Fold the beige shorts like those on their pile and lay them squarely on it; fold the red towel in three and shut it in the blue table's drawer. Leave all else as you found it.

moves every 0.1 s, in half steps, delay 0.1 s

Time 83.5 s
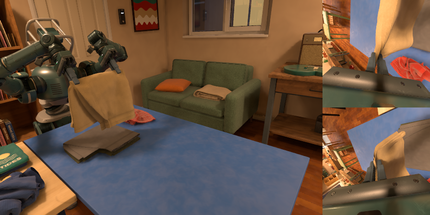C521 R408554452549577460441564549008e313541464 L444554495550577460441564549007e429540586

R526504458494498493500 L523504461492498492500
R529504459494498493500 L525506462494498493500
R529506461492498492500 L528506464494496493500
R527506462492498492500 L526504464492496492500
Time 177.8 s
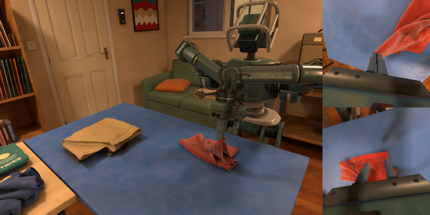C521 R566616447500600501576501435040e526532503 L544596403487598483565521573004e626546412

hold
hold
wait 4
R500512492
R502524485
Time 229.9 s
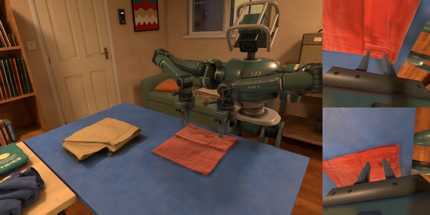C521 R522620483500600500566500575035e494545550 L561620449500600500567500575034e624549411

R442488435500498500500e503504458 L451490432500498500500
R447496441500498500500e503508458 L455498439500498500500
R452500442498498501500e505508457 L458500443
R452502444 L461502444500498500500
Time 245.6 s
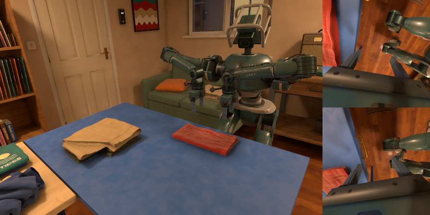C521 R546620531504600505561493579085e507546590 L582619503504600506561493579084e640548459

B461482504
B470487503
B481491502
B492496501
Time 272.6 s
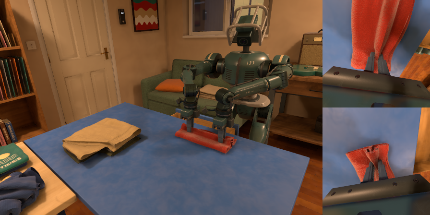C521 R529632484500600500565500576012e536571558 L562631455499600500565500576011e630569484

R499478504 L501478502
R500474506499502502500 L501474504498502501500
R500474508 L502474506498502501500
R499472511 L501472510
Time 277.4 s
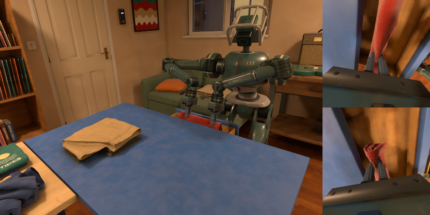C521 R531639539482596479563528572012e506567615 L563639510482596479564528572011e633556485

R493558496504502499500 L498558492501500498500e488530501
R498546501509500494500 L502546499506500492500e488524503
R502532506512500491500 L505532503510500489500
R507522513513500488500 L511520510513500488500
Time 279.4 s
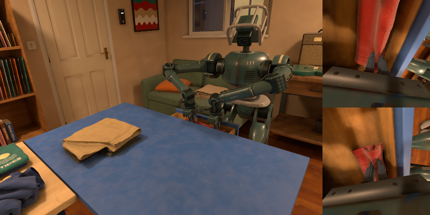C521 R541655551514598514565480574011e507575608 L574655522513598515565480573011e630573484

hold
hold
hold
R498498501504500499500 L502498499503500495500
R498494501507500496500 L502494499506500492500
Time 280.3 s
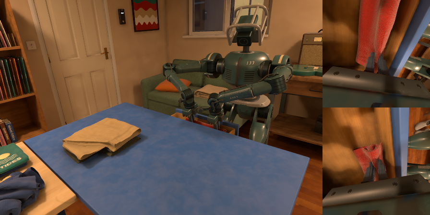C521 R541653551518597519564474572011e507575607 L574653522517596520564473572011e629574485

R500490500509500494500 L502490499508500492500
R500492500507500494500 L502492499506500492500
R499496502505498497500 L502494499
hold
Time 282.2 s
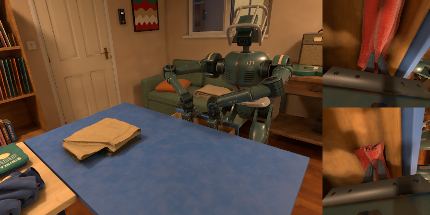C521 R540658549518596520564473572011e508578604 L572658520517596520564474572010e628578486

R487508489490500509500 L490508486489500507500e500496500
R487508491490500509500 L493508487490500509500e499492498
R487504491490500509500e499494504 L493504487490500509500e502492501
R489506490492500508500 L493506487489500507500e500494500
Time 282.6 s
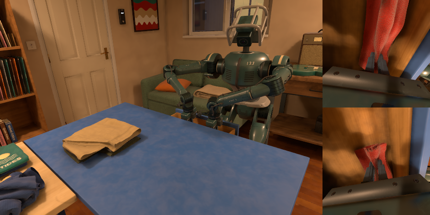C521 R538659547513598513565482574011e507578606 L570660518512598514565482573010e628576486

R489510490492500510500 L493508487489500507500
R490512492492500508500 L493510489491500506500
R490508492492500508500 L493506487491500506500
R490510492494500508500 L493508487491500506500
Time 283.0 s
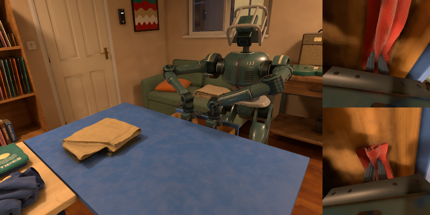C521 R536660545507599507566490575011e507578606 L568660516507599508566490574010e628575486

R490510492494500508500 L495508489491500506500
R490510494494500508500 L495508489493500504500
R490510494494500508500 L495508489493500504500
hold
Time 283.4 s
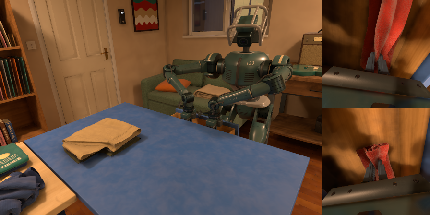C521 R535661543503600503566496575011e507578606 L567661515502600504566496575010e628574486

hold
hold
R494508500499500502510 L501508496496500501510
R494508500497500505515 L501508496495500503515
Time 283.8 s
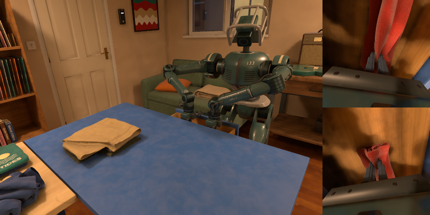C521 R534661543502600501566498575011e507578607 L567661514501600502566497575010e628574486

R496508501
R501506504499500502508 L502504499498500501508
hold
R503506503500500500509 L502506501499500498509
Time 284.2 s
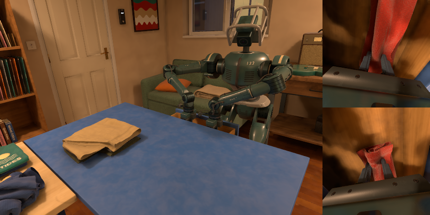C521 R534661543500600500566500575034e507578607 L567662514500600500566500575033e628574485

hold
R501508504502498499508 L502504501500500500508
L501502502
R503506503500500500508e501496496 L501502502500500500508
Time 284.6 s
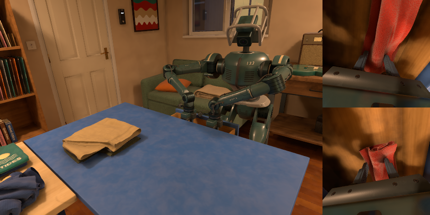C521 R534661543500600499566500575047e507578607 L567662514500600500566500575047e628574486

R503506503 L501502502
L501502502
hold
hold
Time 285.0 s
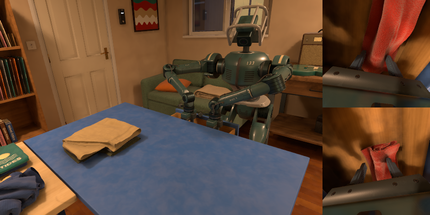C521 R534661543500600499566500575058e507577607 L567662514500600500566500575058e628574486

R502506501
hold
L500500500
R503496503502500499500 L500492500
R505486505504500499497 L502486501502500499505
R509486510503500497500 L503486505501500498500
R511492512 L505492505503500497500
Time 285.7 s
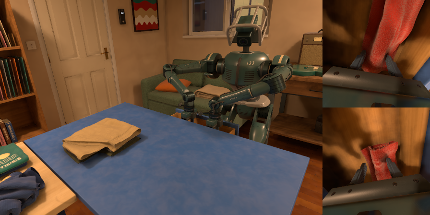C521 R535660544500600501566499575055e507576607 L568661514500600501566499575060e629573485

R509504510501500498500 L503502505
R506512507 L502510501
R503520503 L500516500
R500522500 L500518500
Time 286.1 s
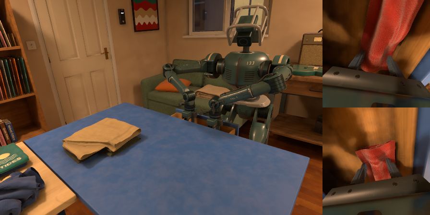C521 R537660546502600502566497575055e507577609 L568661515502600502566497575063e629574485

R499520498 L500516500
R500518500 L500514500
hold
hold
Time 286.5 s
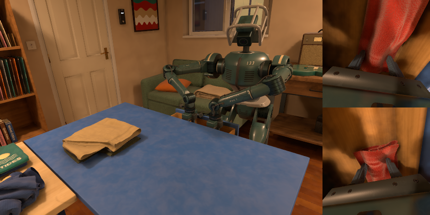C521 R537663546502600502566497575055e507578608 L568664515502600502566497575063e628576486

R500510500
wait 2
R501510502502500499500 L499506498
R500512500502500499507 L499510498500500500507
R498512499
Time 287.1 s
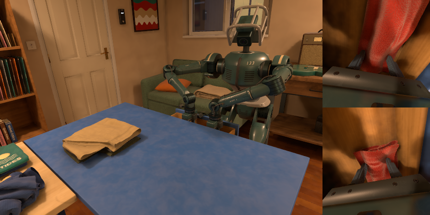C521 R537663546502600503566496575055e507579607 L568664515502600502566497575063e628576486

R497512497500500500512 L499508496499500498513
R495510497 L499508496
R495510497498500501507 L497508497500500500507
R495510495 L497508495
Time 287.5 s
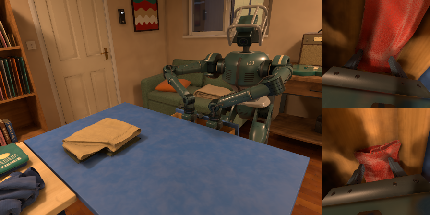C521 R536664545503600503566496575069e507579607 L568665515502600502566497575075e628576486

R495510497499500502508 L499508496498500501508
R495508495 L497506495e495498503
R495510497501500502507 L497506497500500500507e495498503
R495508495
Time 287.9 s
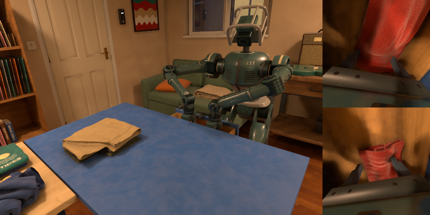C521 R535664544502600502566497575084e507579606 L567665514502600502566498575089e628576486

R497510497499500502507 L499508498500500500506
R495508495 L499506496
R495510497
L499506498
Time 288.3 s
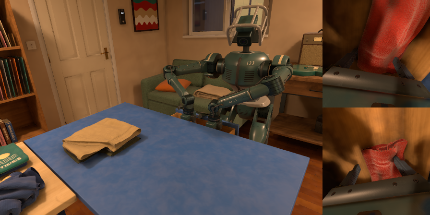C521 R534664543502600503566497575097e507579605 L567665514502600502566497575101e627576486

hold
hold
R498496499 L499494498
R498482501 L500482500
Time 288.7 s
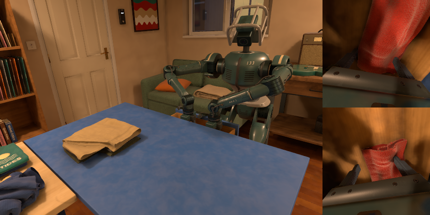C521 R534664543502600503566496575098e507579605 L567665514502600502566497575101e627576486

R498472501 L500474500
R500468500498500501486 L500470500498500501490
R505474505 L503474503
R509480510500500500471 L506482507500500500485
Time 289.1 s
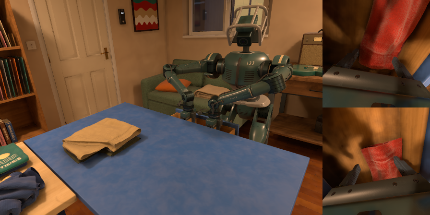C521 R534658543502600502566497575093e507577607 L567659514502600501566498575093e628573485

R511488512 L508490508
R511494512500500500475 L508496508500500500493
R512500513 L506500507
R509504512 L503502505
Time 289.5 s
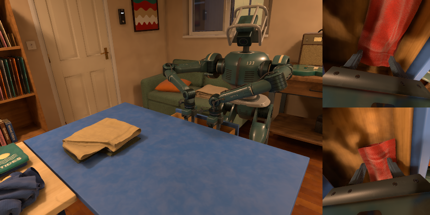C521 R536656545502600502566497575061e507575609 L568657515502600502566498575076e629571485

R506504507
L501502502
hold
L500502500
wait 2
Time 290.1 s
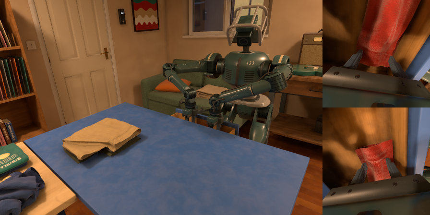C521 R537656547502600502566497575054e507576610 L569657516502600502566498575076e629571485

R503502505502500499510 L503502503502500499500
R506506509503500497500 L505504505503500497500
R506514507e501502496 L503512503
R502522501e500502494 L500520500e493508504
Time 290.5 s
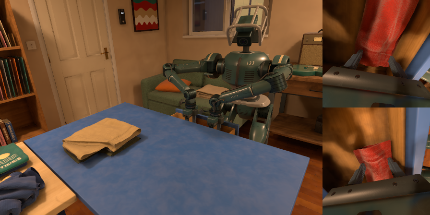C521 R538657548503600503566496575064e507576610 L570658517503600503566496575076e629572485

R500524500 L500522500e495506503
R500524500 L500522500
R500520500 L500520500
R500518500 L500516500
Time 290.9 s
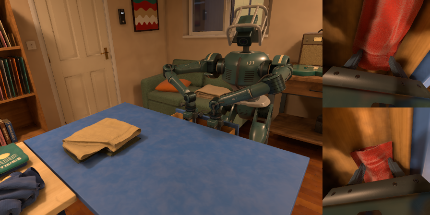C521 R538662548503600504566495575064e507577609 L570663517503600503566496575076e628574486

R500516500 L500514500
R500514500 L500516500
R500512500
hold
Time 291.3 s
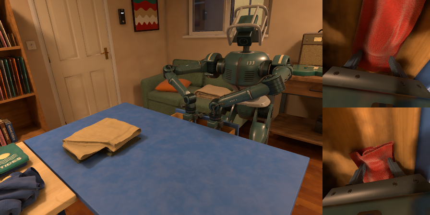C521 R538664548503600503566496575064e507579608 L569664517502600503566497575075e628575486

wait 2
R498508501500500500506 L499512498502500499506
R496508499500500500513 L499512496502500499511
R495508495 L499512496
R498508499 L499510496
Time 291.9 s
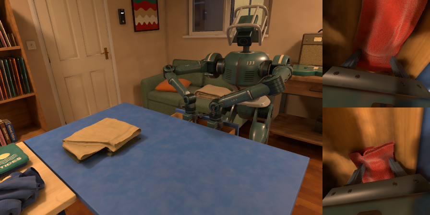C521 R538664547503600503566496575074e507579608 L569665516502600503566497575086e628576486

R498508501
R498508501
hold
R498508501
R498506501 L499506498
R498496501 L499496498
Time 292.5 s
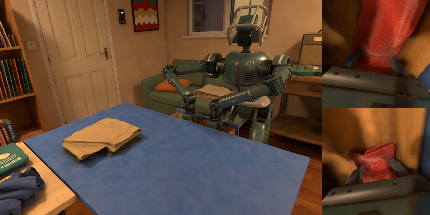C521 R538664547503600503566495575077e507579607 L569665516502600503566496575086e628576486

R498482501499500502497 L499484498498500501497
R501472502497500503500 L502472499
R502464501497500503490 L502464501497500503490
R503464505497500503491 L505464505497500503489
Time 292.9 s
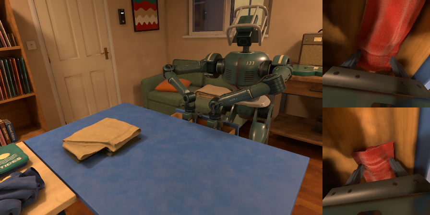C521 R537661547502600502566497575074e507577609 L569661516502600502566497575083e629574485

R506468509497500503487 L509470510497500503482e504470499
R509480510 L509478512
R509490510499500502481 L511488512500500500482
R508496508 L511496512
